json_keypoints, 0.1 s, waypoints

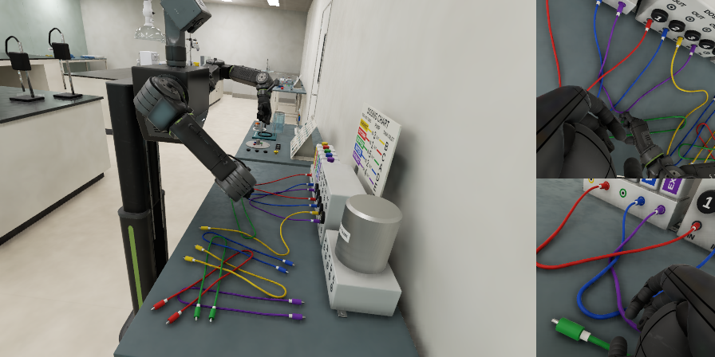R 284 128 37, -11 44 -89, 97 25 0, 11, tips 14 23 91, 14 56 91, 5 36 62, -8 34 56, -18 33 50. L 332 241 366, -27 -91 -32, -43 -18 88, 11, tips 15 -23 90, 14 -56 92, 5 -36 62, -8 -34 56, -18 -32 50. Base. Camera 405 -978 628, -1 91 -41, 99 6 9
{"right": {"points": [297.5, 75.4, 144.2, 269.0, 123.8, 37.1, 298.7, 131.5, 37.0], "thumb": [14.4, 22.8, 90.6], "index": [14.4, 55.8, 91.4], "middle": [5.5, 36.3, 62.1], "ring": [-8.2, 33.6, 55.6], "little": [-18.0, 32.7, 50.3]}, "left": {"points": [363.9, 350.4, 404.0, 324.9, 238.5, 379.4, 338.2, 244.1, 352.2], "thumb": [14.5, -23.0, 90.3], "index": [14.3, -56.3, 91.5], "middle": [5.4, -36.5, 62.1], "ring": [-8.4, -33.8, 55.7], "little": [-18.2, -32.4, 49.8]}, "base": [0.0, 0.0, 0.000]}

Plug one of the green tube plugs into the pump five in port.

{"right": {"points": [292.0, 90.7, 132.5, 263.1, 139.1, 25.4, 293.9, 147.0, 25.4], "index": [14.2, 55.6, 91.3], "middle": [5.5, 36.7, 62.3], "ring": [-8.3, 33.6, 56.2], "little": [-17.8, 32.5, 50.8]}, "left": {"points": [364.7, 350.4, 403.8, 325.8, 238.5, 379.1, 339.1, 244.1, 352.0], "thumb": [14.2, -22.6, 90.6], "index": [14.2, -56.9, 92.1], "middle": [5.4, -36.5, 62.2], "ring": [-8.5, -33.9, 55.8], "little": [-17.2, -32.6, 49.8]}, "base": [-0.1, 0.0, 0.000]}
